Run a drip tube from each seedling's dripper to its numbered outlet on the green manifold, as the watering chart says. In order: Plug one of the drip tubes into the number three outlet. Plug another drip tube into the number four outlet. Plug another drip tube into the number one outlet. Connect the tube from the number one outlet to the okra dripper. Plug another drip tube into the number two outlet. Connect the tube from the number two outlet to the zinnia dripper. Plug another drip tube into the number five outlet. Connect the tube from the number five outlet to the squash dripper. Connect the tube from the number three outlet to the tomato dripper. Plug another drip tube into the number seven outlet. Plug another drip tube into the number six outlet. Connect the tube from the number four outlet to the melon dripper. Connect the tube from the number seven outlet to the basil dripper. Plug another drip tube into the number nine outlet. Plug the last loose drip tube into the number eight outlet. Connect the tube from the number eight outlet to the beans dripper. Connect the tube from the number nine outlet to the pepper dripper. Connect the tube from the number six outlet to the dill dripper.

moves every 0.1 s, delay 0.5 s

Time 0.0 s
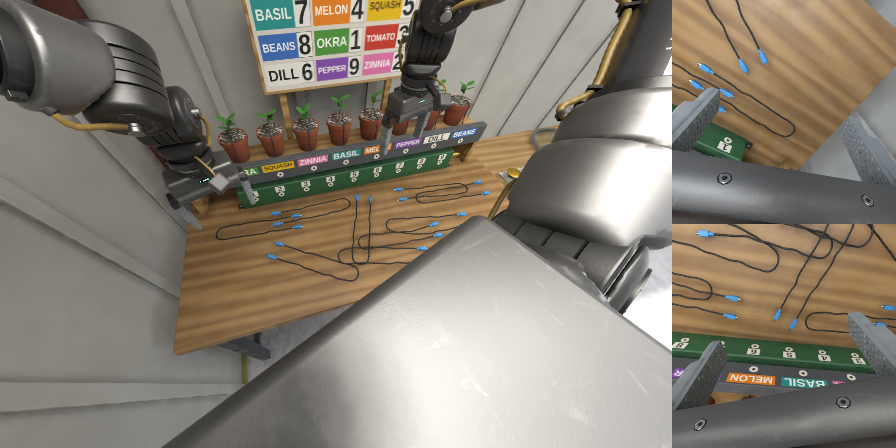C555 R541591373500600500418500442110e588498337 L439601324500600500418500442110e424497269 E465554

hold
R500497500 L500497500
R500491500e500491500 L500491500e500491500
R500483499e500483501 L500483500e500483500
R499476499e500477500 L500476499e500477499
R500474499e500476498 L500474499e500476498
R500475500e500477499 L500475499e500477499
R500477500e500478500 L500477500e500478499
R500480500e500479500 L500480500e500479500
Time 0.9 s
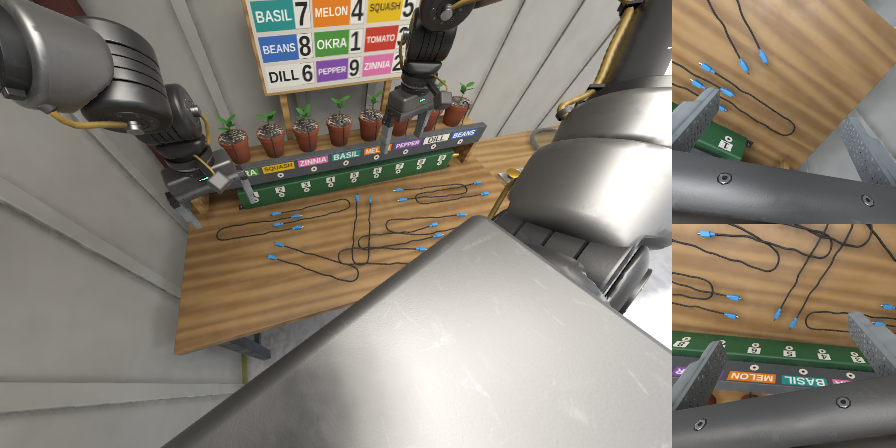C555 R541591373500600500418500442110e588499337 L439600324500600500418500442110e424498268 E465554

R500480500e500479500 L500480500e500479500
R500482500e500481501 L500483500e500481501
R500488499e500485503 L500488500e499485503
R500496499
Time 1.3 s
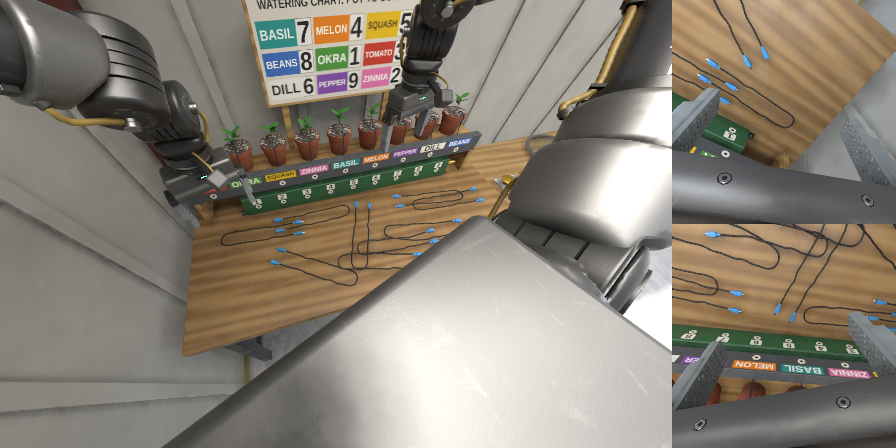C555 R541589373500600500418500442110e588498337 L439599324500600500418500442110e424497268 E465554

hold
hold
L499499500
hold
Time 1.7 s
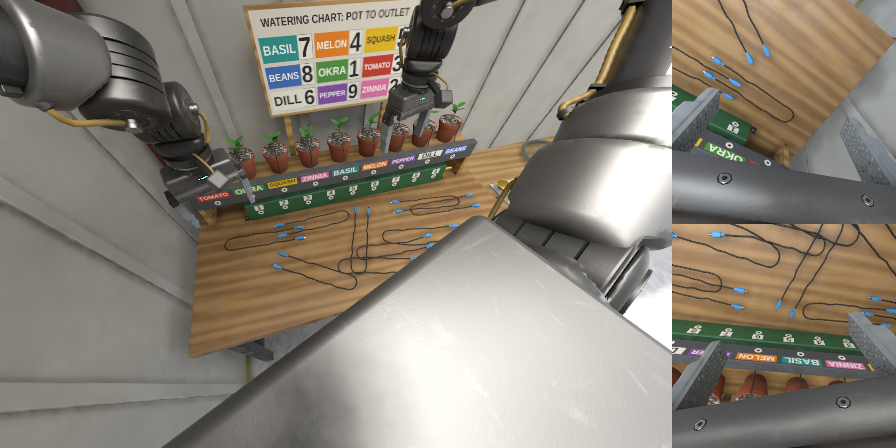C555 R541590373500600500418500442110e588498337 L439600324500600500418500442110e425497268 E465554

B500500499
B500500494
B500500486
B500500477
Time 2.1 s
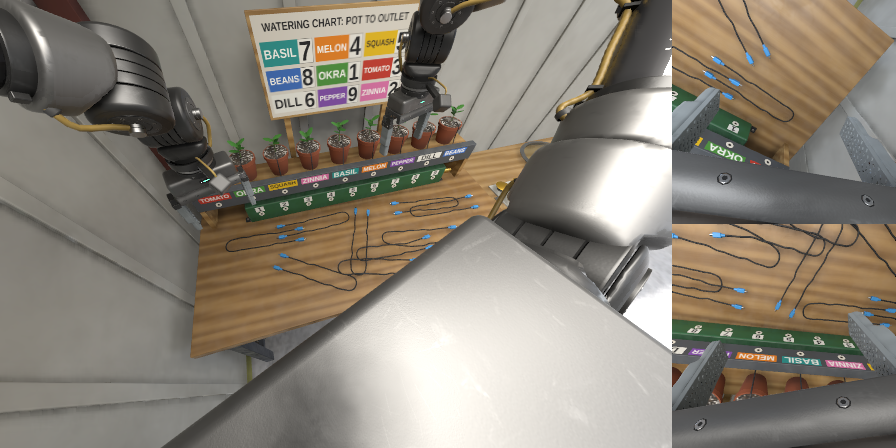C555 R541592373500600500418500442110e588498337 L440601324500600500418500442110e424497269 E465554

B500500469
R502500500 L503499500 B500500462
B500500455
B500500449
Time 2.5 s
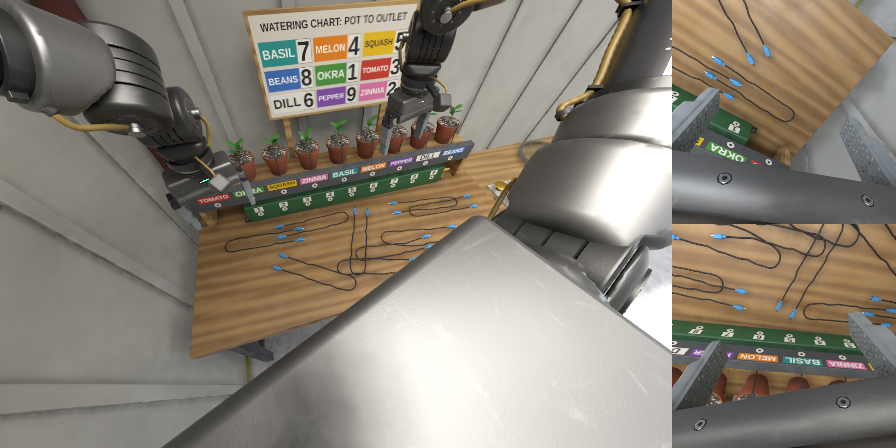C555 R542591373500600500418500442110e588498338 L439601324500600500418500442110e424497269 E465554

R501499499 L500500500 B500500444
B500500437
L501500500 B501500433
B501500428
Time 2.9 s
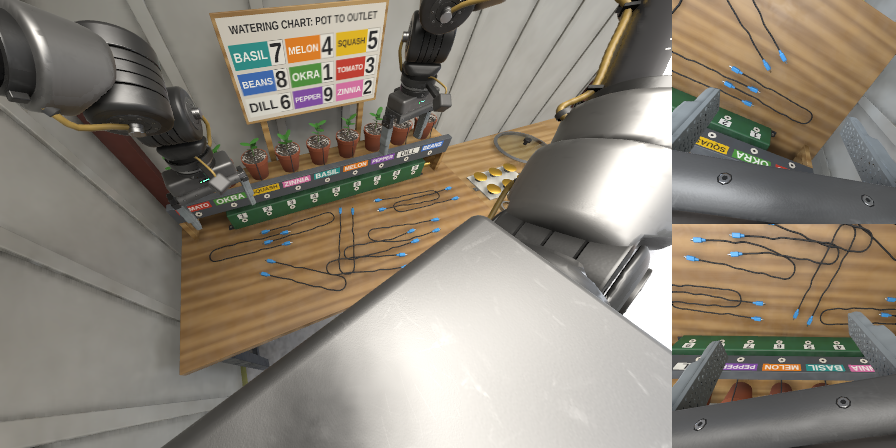C555 R542591373500600500418500442110e586498339 L440601324500600500418500442110e424497267 E465554

R501500500 B500500424
B500500421
B500500418
R501499498 L501499499 B500500418
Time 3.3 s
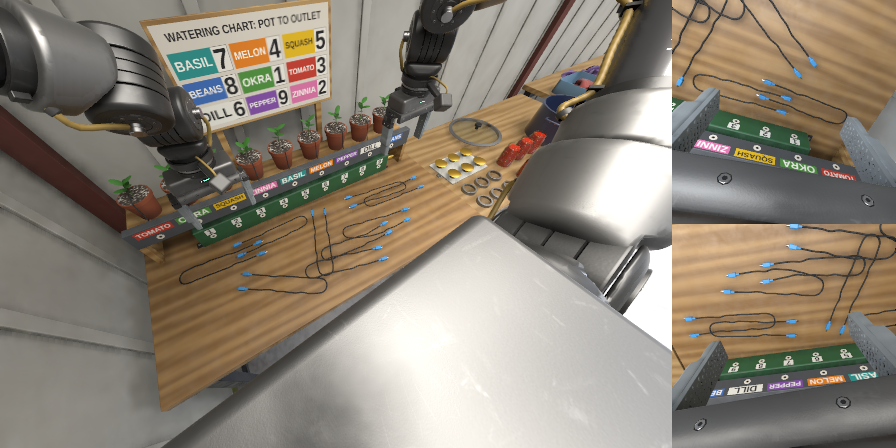C555 R542591373500600500418500442110e585498339 L440601324500600500418500442110e423497267 E465554

B500500417
R500500499 B500500416
B500500416
B500500418
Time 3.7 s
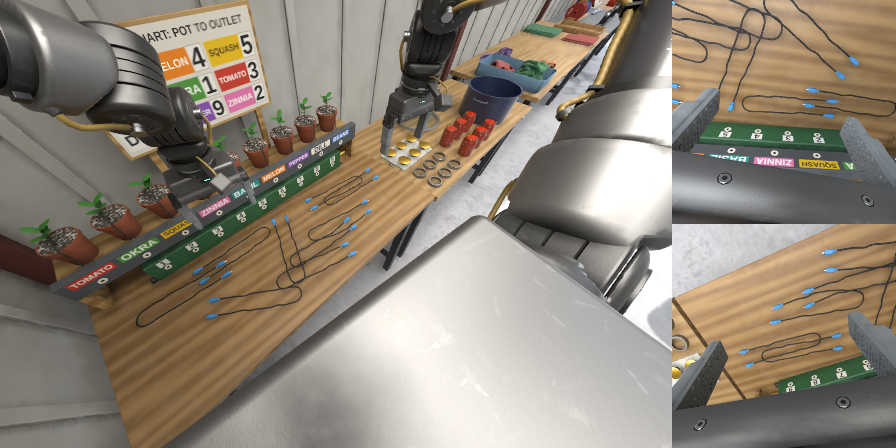C555 R542591373500600500418500442110e585498339 L440601324500600500418500442110e423497266 E465554

B501500420
B501500422
B500500427
B500500431
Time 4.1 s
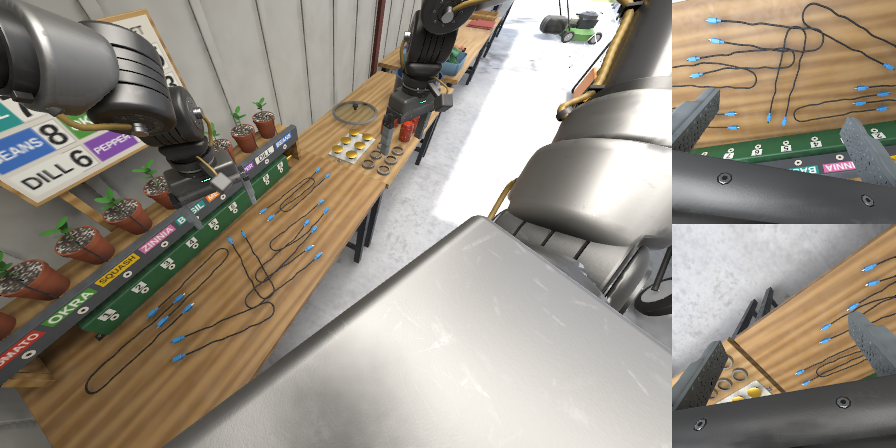C555 R542591373500600500418500442110e585498340 L440601325500600500418500442110e423497266 E465554

B500500436
R499499499 B500500441
L499500499 B500500448
B500500455
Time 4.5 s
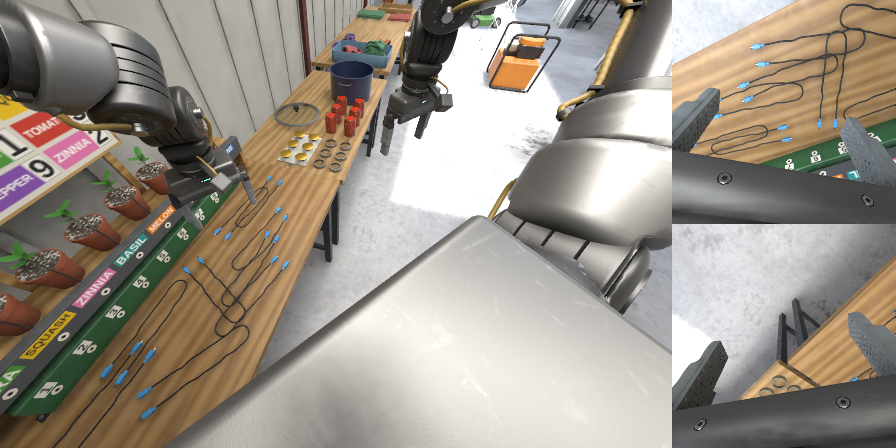C555 R542591373500600500418500442110e585498339 L440601324500600500418500442110e423497266 E465554

R498499500 L498500499 B500500461
B500500468
B500500475
B500500483
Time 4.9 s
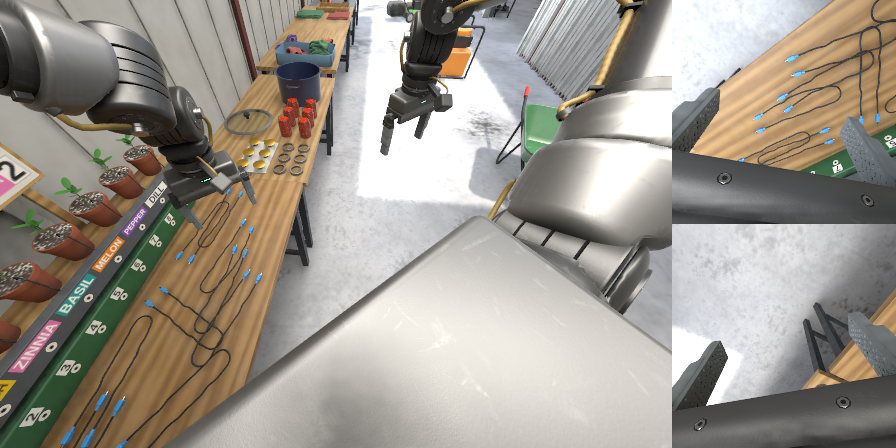C555 R542591373500600500418500442110e586498339 L440601325500600500418500442110e423497267 E465554

R498500500 L498500499 B500500491
B503500497
B513500500
B526500501
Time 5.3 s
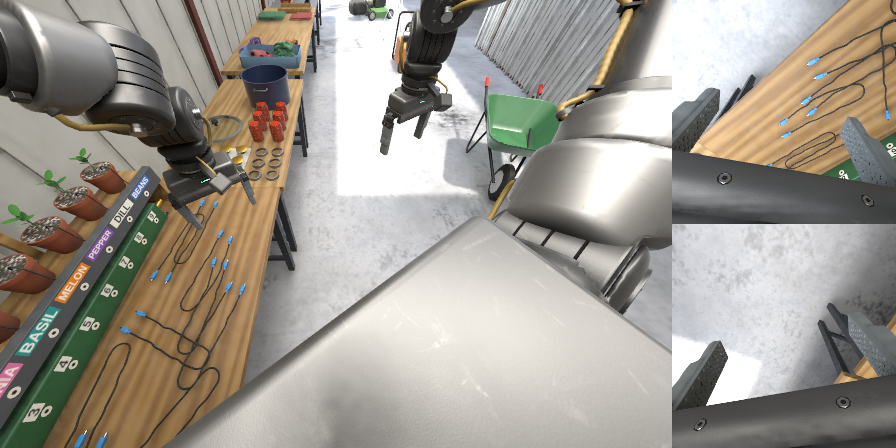C555 R542591373500600500418500442110e587498338 L440601324500600500418500442110e424497268 E465554

B538500500
B548500500
B556500500
B562500500
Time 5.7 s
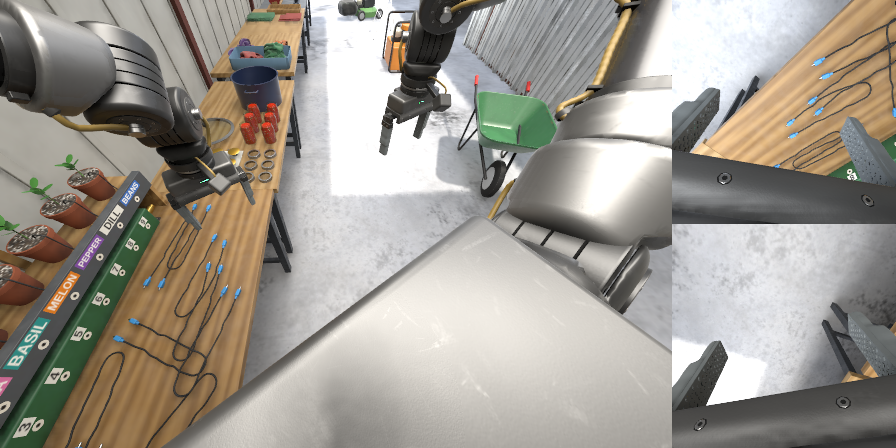C555 R541591373500600500418500442110e587498338 L439601324500600500418500442110e424497269 E465554

B563500499
B561500499
B555500500
B548500500
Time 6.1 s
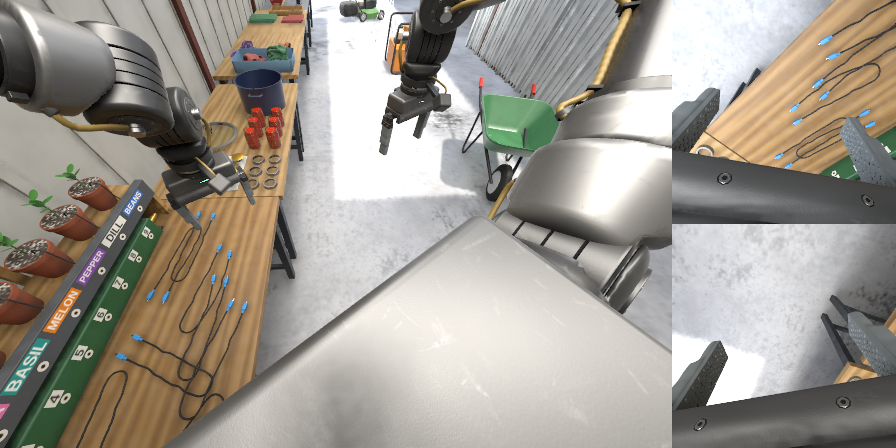C555 R541591373500600500418500442110e589498335 L439601324500600500418500442110e426497267 E465554

B538500500
L502498497 B525500500
B512500500
B503500504
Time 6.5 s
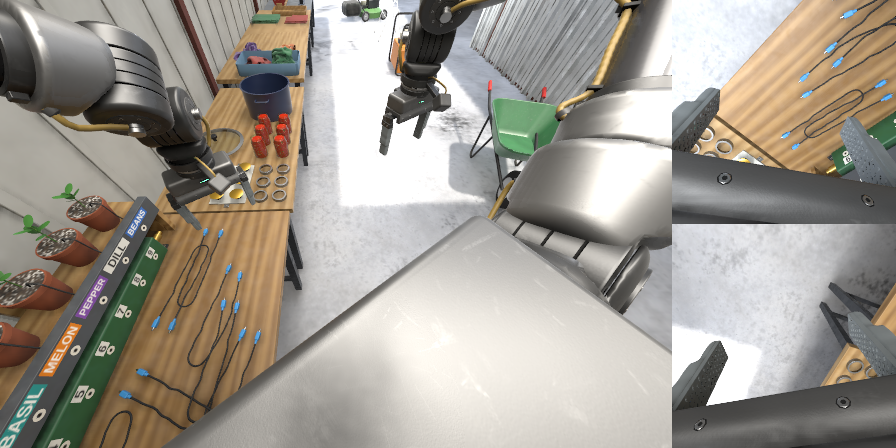C555 R542591373500600500418500442110e590498335 L439601324500600500418500442110e426497266 E465554

B499500511
B499500522
R497500500 B500500532
B501500542
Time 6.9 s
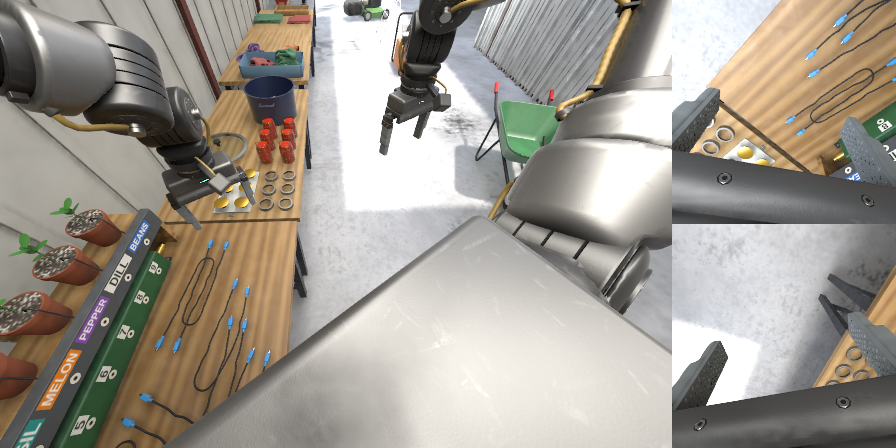C555 R542592373500600499418500442110e589498335 L440602324500600499418500442110e426497267 E465554

L496502502 B501500550
B500500557
R499498498 L499499497 B500500564
B500500569
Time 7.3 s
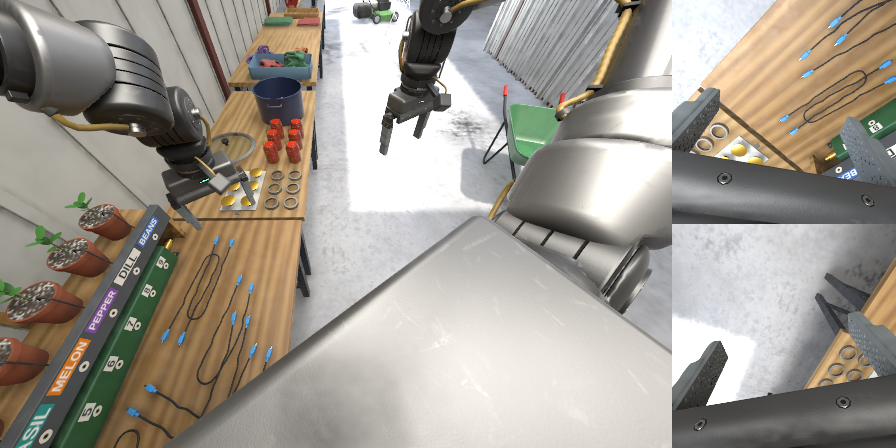C555 R541591374500600500418500442110e588498338 L439601324500600500418500442110e424497271 E465554

B501500574
L499500500 B501500579
R498501501 B501500580
B500500582
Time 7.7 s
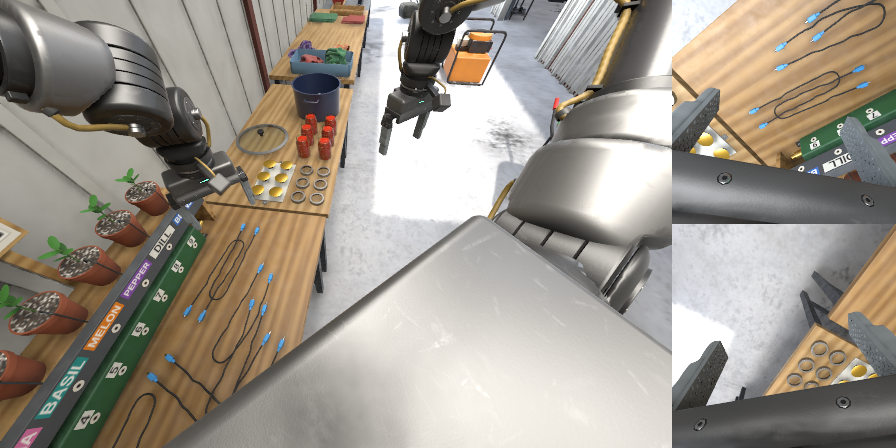C555 R541592373500600500418500442110e591498335 L439601324500600500418500442110e426497270 E465554

B500500580
B501500580
B501500577
B500500574
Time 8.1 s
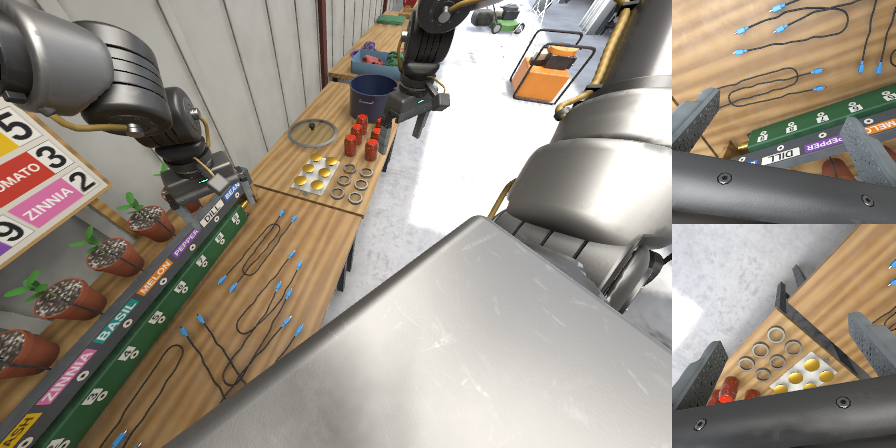C555 R541591373500600500418500442110e591498335 L439601324500600500418500442110e425497271 E465554

B500500569
R501500500 B501500561
B501500554
B500500546
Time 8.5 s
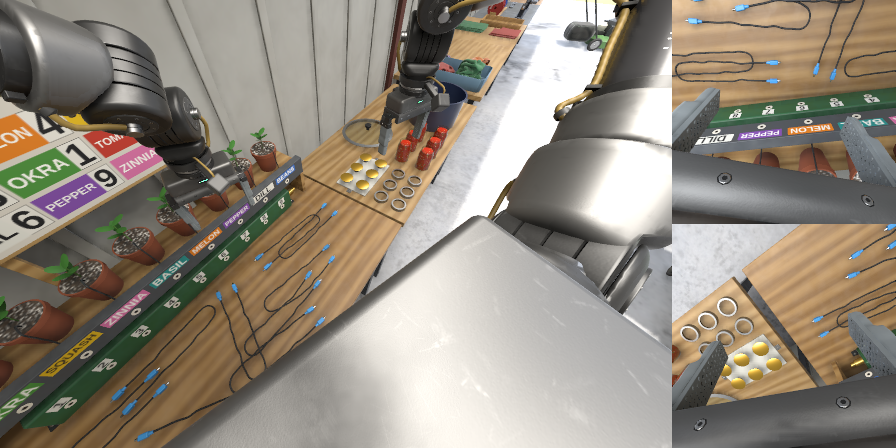C555 R541591373500600500418500442110e591498336 L439601324500600500418500442110e425497271 E465554

B500500538
R502500499 L502500500 B500500530
B500500519
R502500500 B500500509
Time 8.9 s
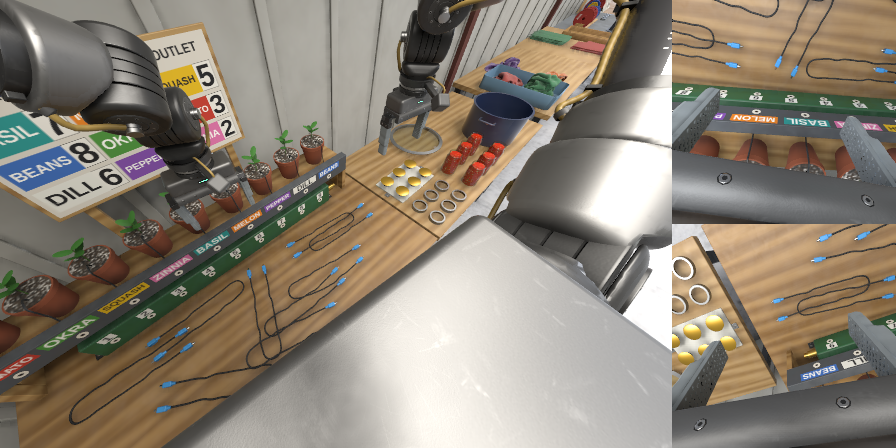C555 R541591373500600500418500442110e590498336 L439601324500600500418500442110e425497270 E465554

L502499501
hold
hold
hold
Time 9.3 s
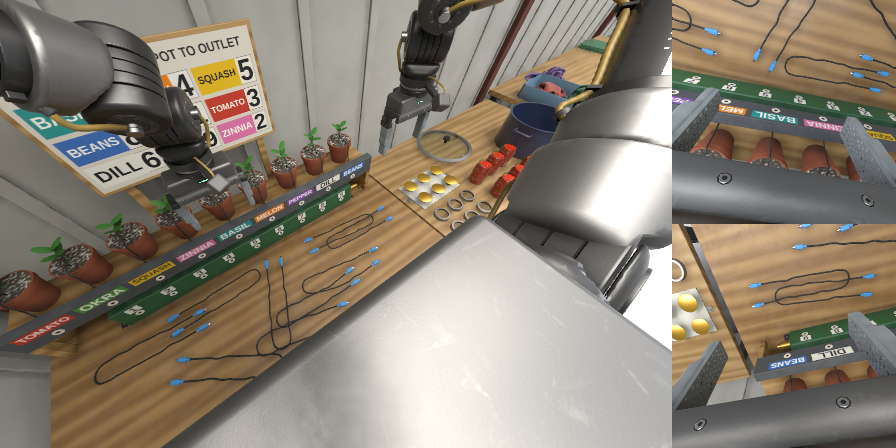C555 R541591373500600500418500442110e589498337 L439601324500600500418500442110e425497269 E465554

hold
hold
E512499
E538497
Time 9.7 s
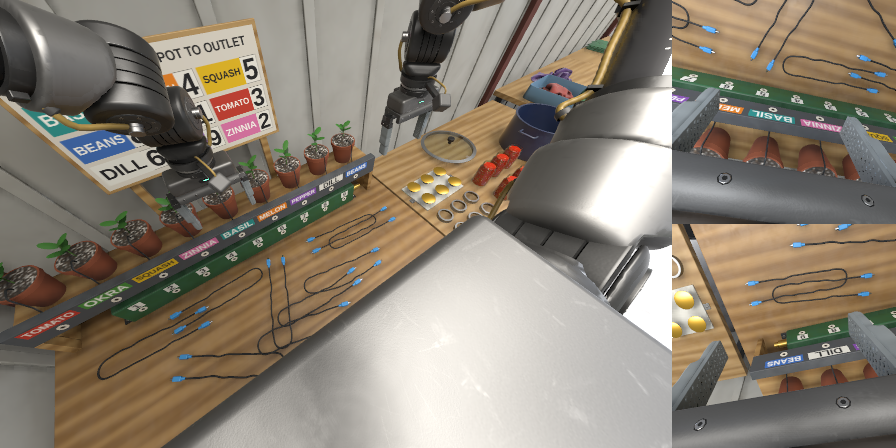C555 R541591373500600500418500442110e587498338 L439601324500600500418500442110e424497269 E465554

E572495
E599494
E609493
E600494
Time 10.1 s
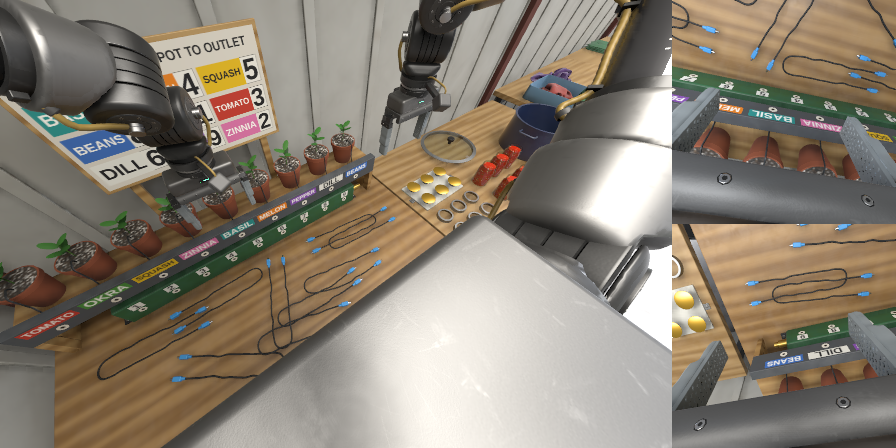C555 R542591373500600500418500442110e588498337 L440601324500600500418500442110e425497269 E465554

E571495
hold
hold
hold
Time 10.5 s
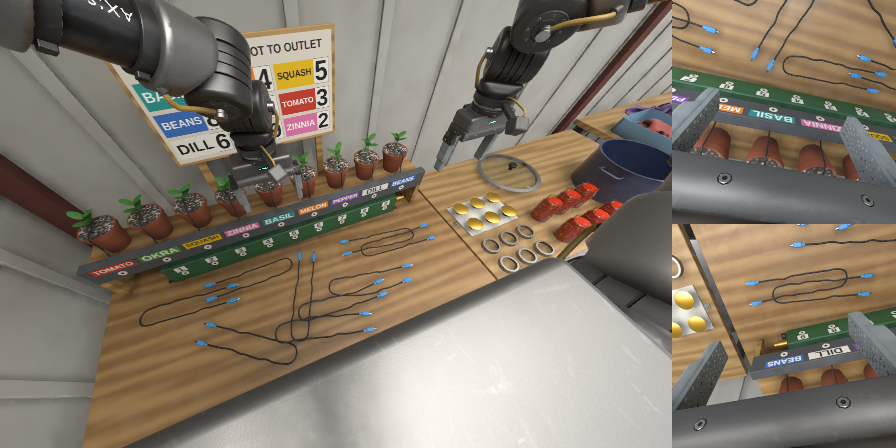C554 R582592354500600500405500469110e616498306 L471601338500600500405500469110e439497289 E482553

hold
hold
hold
hold
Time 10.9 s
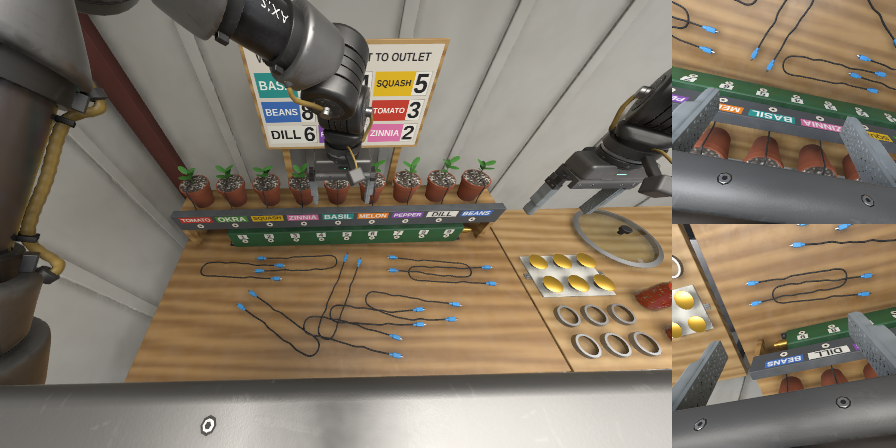C553 R615592325500600500400500498110e634499269 L503602341500600500400500498110e460498304 E499552

hold
L502502499500500499500
L506506498500499498500
L510510496500498497500
L514514495500497495500e496513511
L518517494500496493500e494517514
L521519492499494492500e494520515
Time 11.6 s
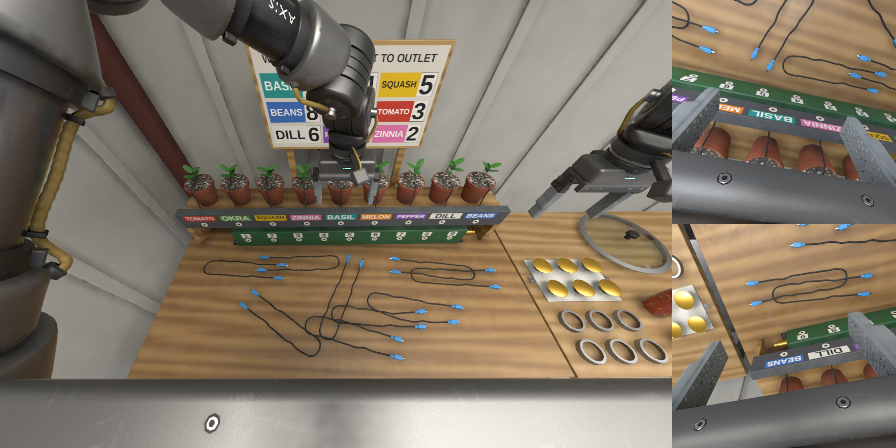C553 R617592323500600500400500500110e634499267 L505602341500600500400500500110e461498305 E500552

L525520490499493491500e494523517
L528520488499492489500e492527518
L531520486498490488500e491531519
L534520485497488486500e491536519
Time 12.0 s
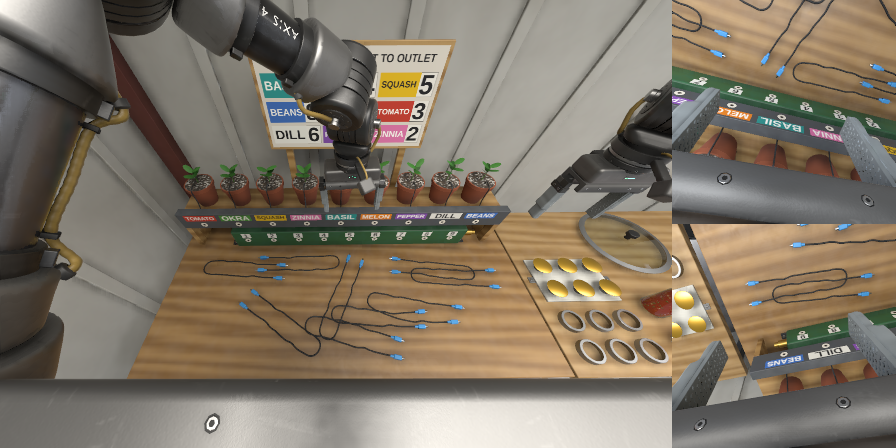C553 R617592323500600500400500500110e634499267 L510607340506600500400506496110e460501308 E500552

L535517486497486485500e489540519
L536514486496484484500e489544518
L535510487495481483500e487549517
L533507490494479483500e488551514
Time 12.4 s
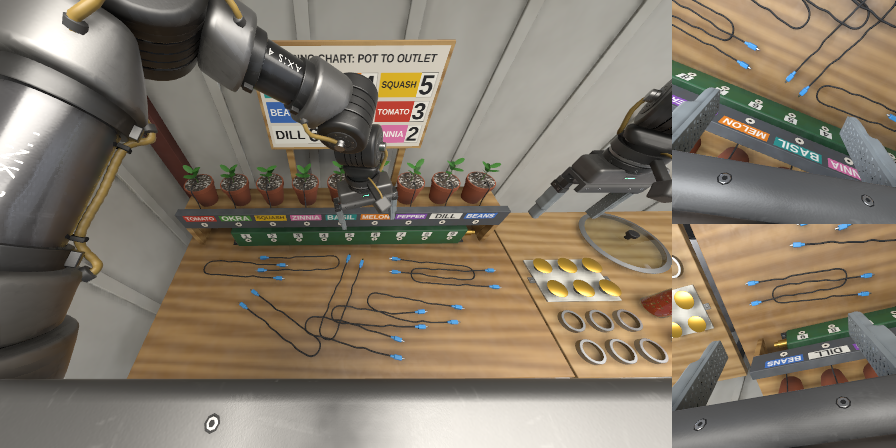C553 R617592323500600500400500500110e634499267 L522616335520598500403520485110e458511314 E500552

L530504494493477483500e487555511
L526501498492474482500e485559508
L520499504491471482500e483563504
L513498510490469482500e484562499
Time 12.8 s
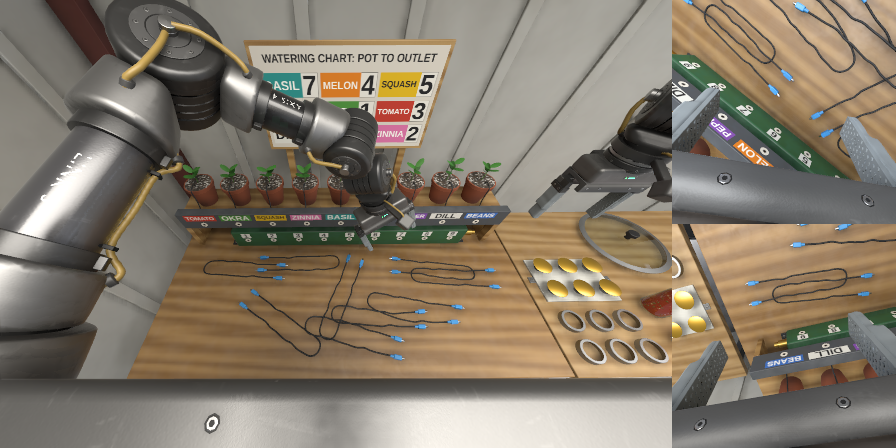C553 R617592323500600500400500500110e634499267 L537623329541591501416539463110e454528322 E500552

L505499516488467482500e483563494
L497500520487466483500e483564489
L488502525487464483500e482564484
L480504527486462483500e483564479
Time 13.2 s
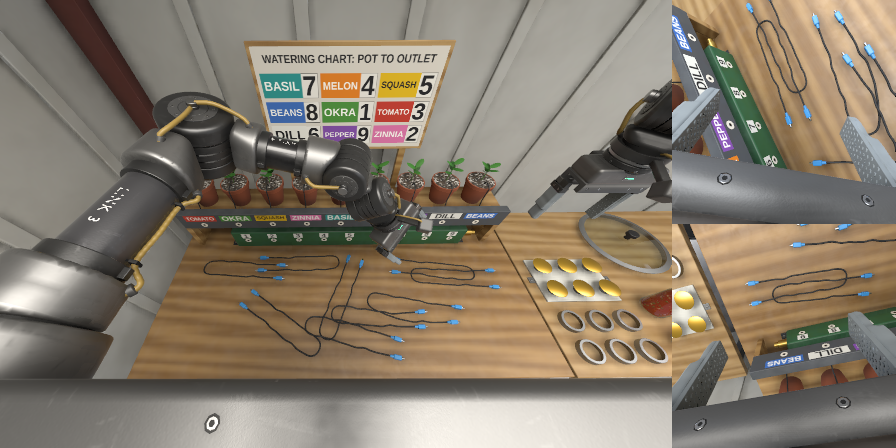C553 R617592323500600500400500500110e634499267 L549624327561578511447551432110e448551327 E500552

L472506529485462483500e485561473
L464510530484461484500e484559469
L456515528483460484500e485554466
L446522526483460485500e484551462
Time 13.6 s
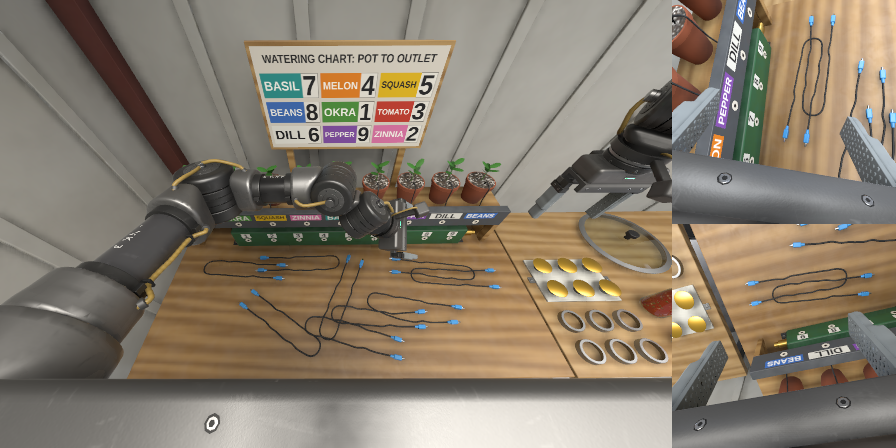C553 R617592323500600500400500500110e634499267 L551624335569565531501542409110e441578325 E500552

L438528522483460487500e484548459
L431534517484459489500e484543456
L426538509484459491500
L423541500485461493500
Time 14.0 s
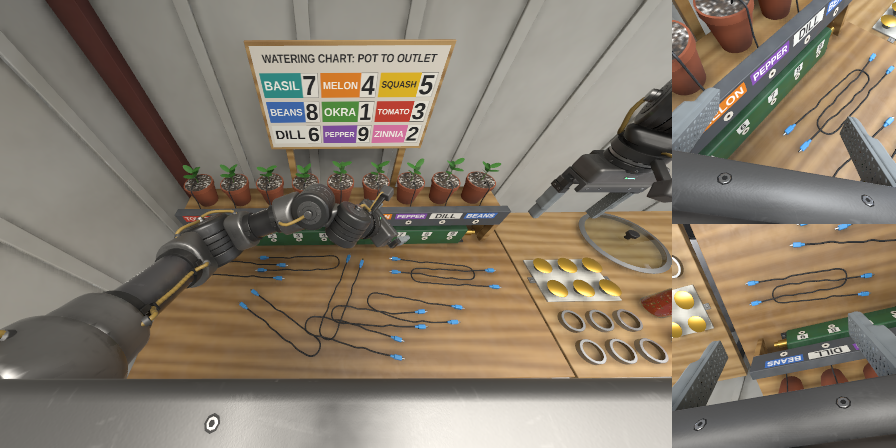C553 R617592323500600500400500500110e634499267 L537627347559560554559514420110e434604314 E500552

L422543492486462496500
L423542485487464498500
L425540478488466500500
L429536473489469502500e487515462
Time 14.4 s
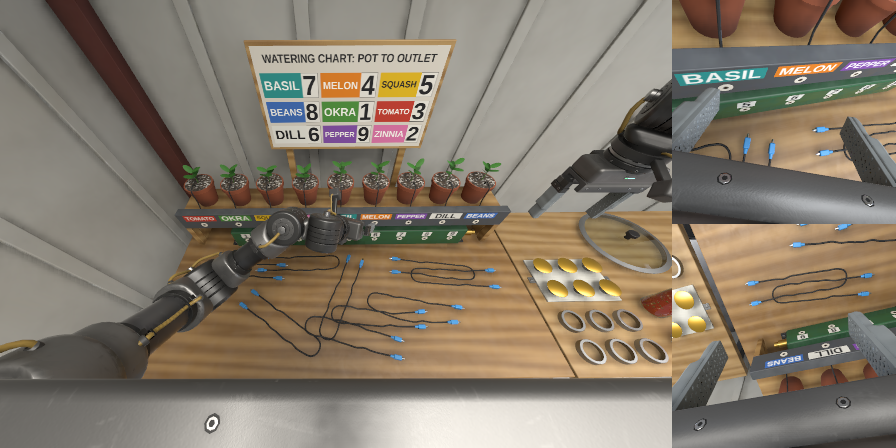C553 R617592323500600500400500500110e634499267 L510641356534566567594484468110e427625297 E500552

L433533469490471503500e490513464
L439528466491474504500e491510466
L447523467493477504500e492507470
L453519468493480505500
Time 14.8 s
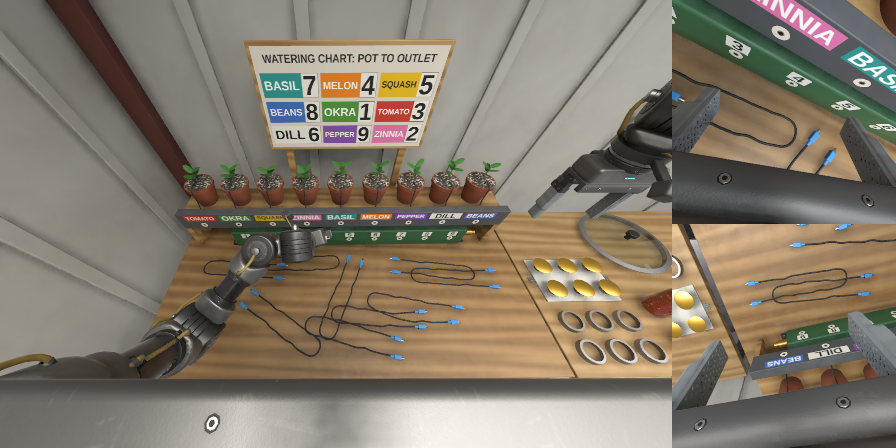C553 R617592323500600500400500500110e634499267 L480657352506578563595477520110e421638276 E500552

L460515472494483505500
L469511476495487504500
L476508481497490503500e497502485
L483505486498493502500
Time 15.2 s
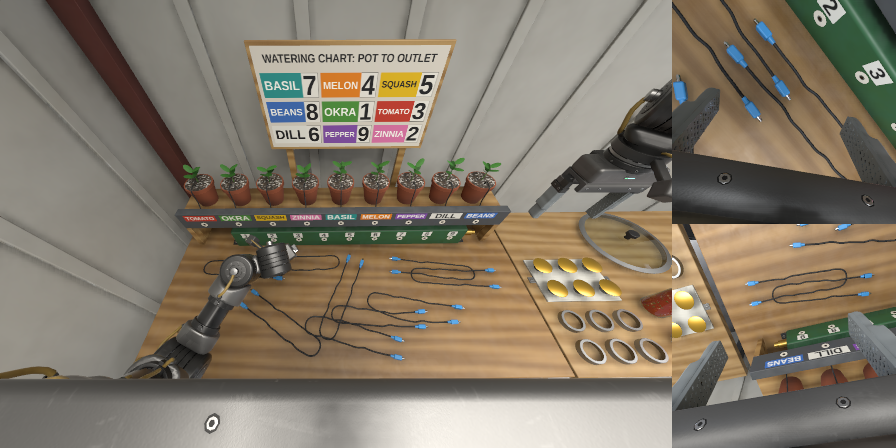C553 R617592323500600500400500500110e634499267 L448673337476587544575488564110e416644260 E500552

L491503492499496501500
L497501496499498501500
hold
hold
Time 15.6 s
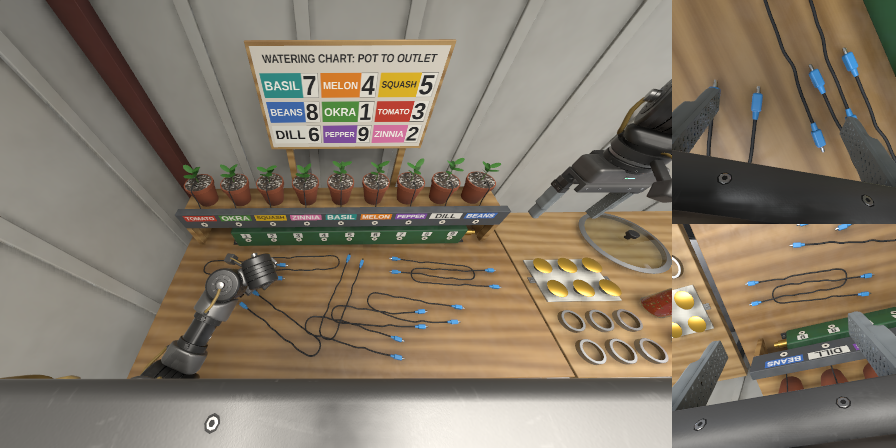C553 R617592323500600500400500500110e634499267 L432679325462588530559498581110e413645249 E500552

hold
L500500501500500500460
L500500500500500500460
L500500500500500500460
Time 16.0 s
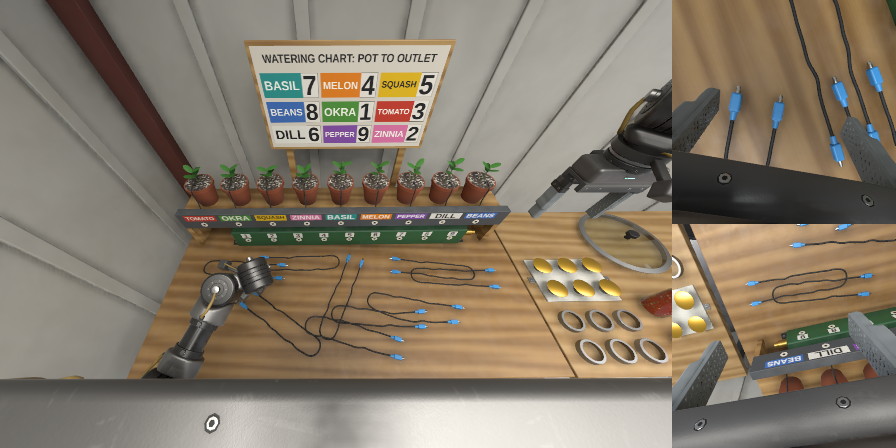C553 R617592323500600500400500500110e634499267 L428680322459587526554500584110e412646246 E500552

L500501500500500500460
L500505500500500500460
L500510500500500500460
L500518500500499500472
L500525500
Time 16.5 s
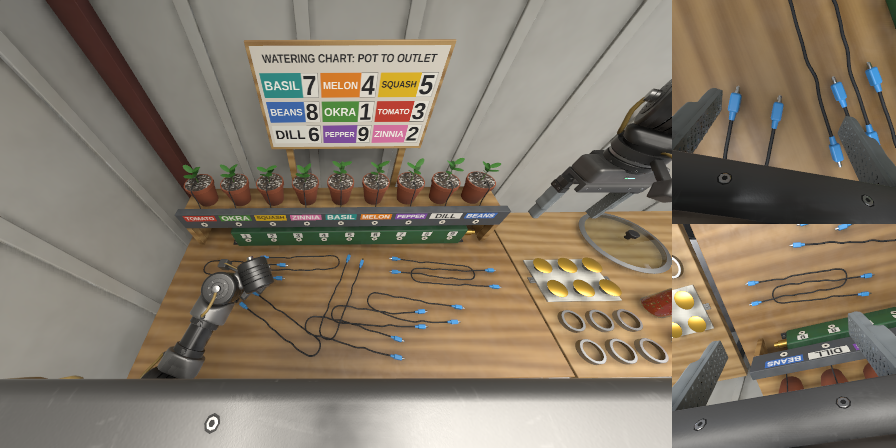C553 R617592323500600500400500500110e634499267 L428680322459587526554500584106e413646246 E500552

L500529500
L500527500
L500521500
L499515499500500499473
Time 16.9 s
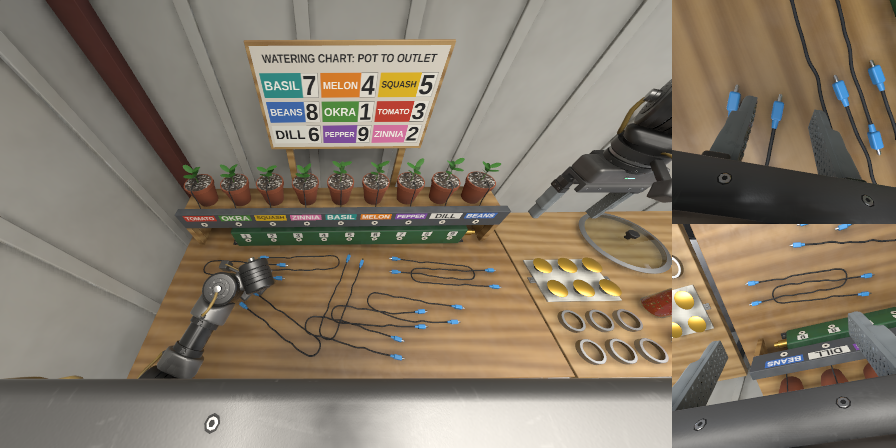C553 R617592323500600500400500500110e634499267 L428682322459587526554500584041e411645247 E500552

hold
L500502500
hold
L500500500
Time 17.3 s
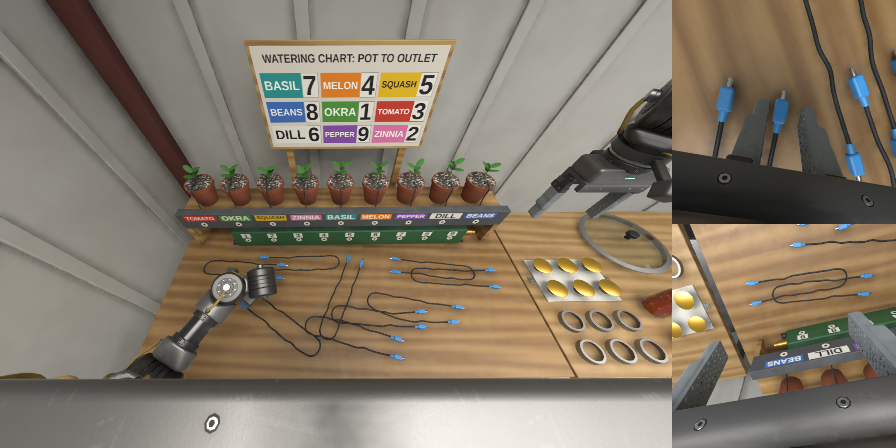C553 R617592323500600500400500500110e634499267 L428694322458587526553500585028e404642252 E500552

L501495500499501499500
L501487500498501498500
L502476499498500496500
L503469500497500495500
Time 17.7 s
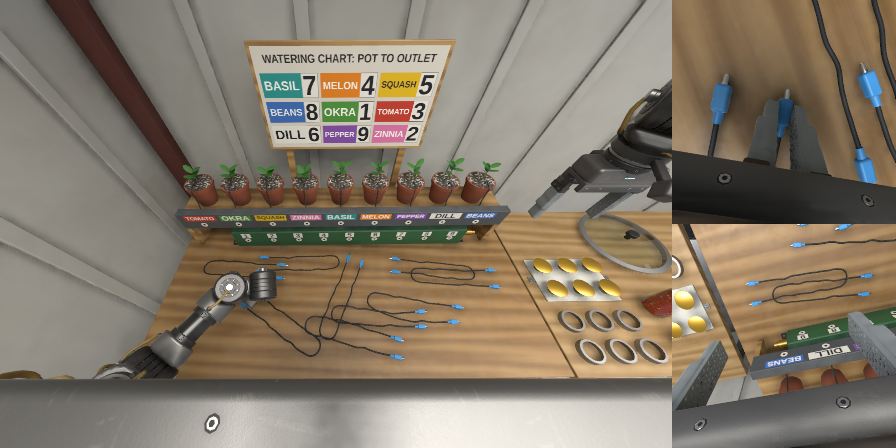C553 R617592323500600500400500500110e634499267 L428697322459587526553500585012e401641254 E500552

L507468505496505495500
L514472512495511494500
L524482524495519495500
L534492534496527496500
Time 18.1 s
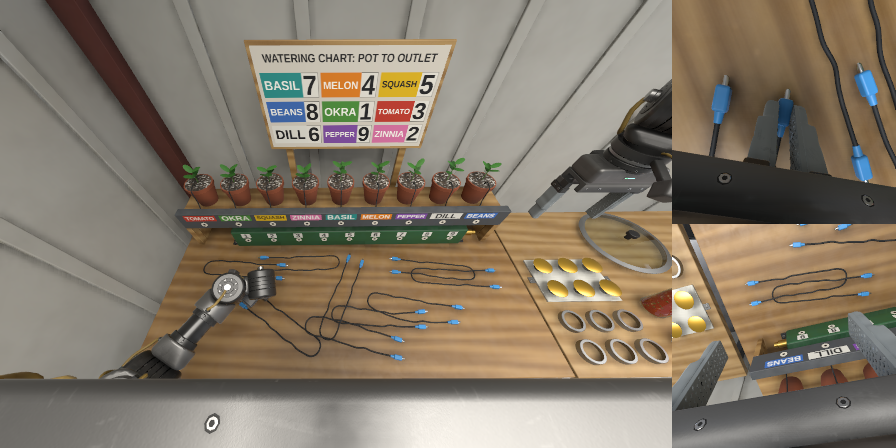C553 R617592323500600500400500500110e634499267 L428695322461589525554500584012e405643251 E500552

L539498539497531497500
L542500541498533497500
L542500541500534499500
L540499540502533500500
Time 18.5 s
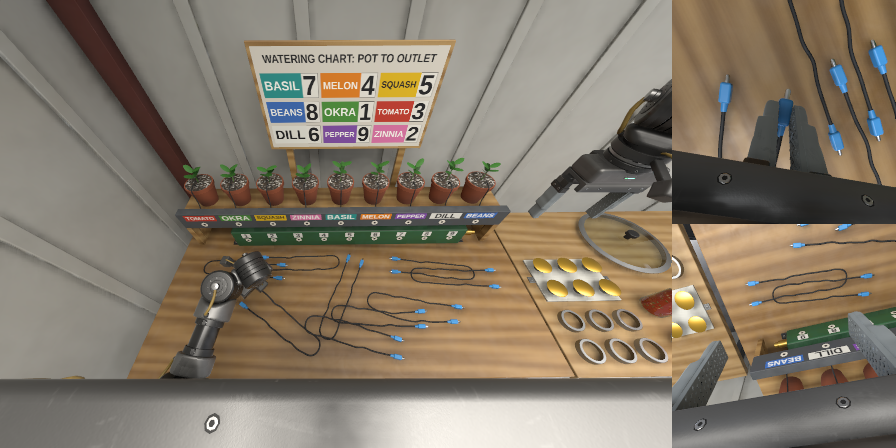C553 R617592323500600500400500500110e634499267 L431682325471593522560500580012e424648246 E500552

L534499535504528501500
L527500529506522500500
L515505521508513500500
L506510516509506499500
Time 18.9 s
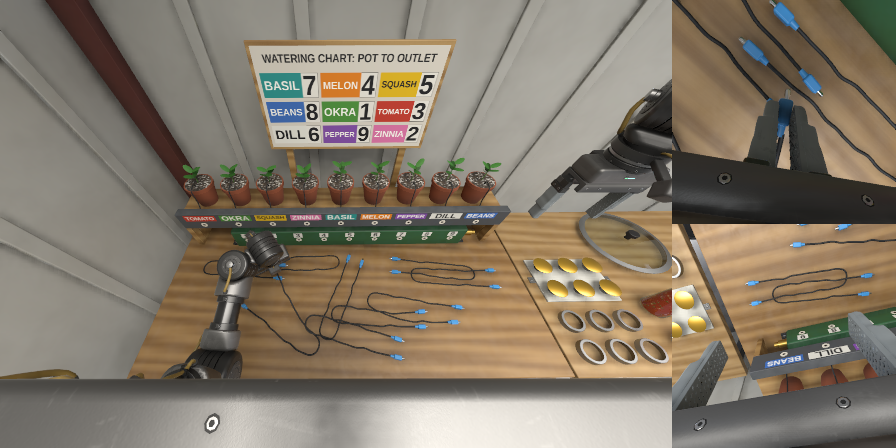C553 R617592323500600500400500500110e634499267 L445680338484595526585500552012e435646259 E500552

L501514513508502499500
L499515512507500499500
L498513509505500499500
L498510507504500500500
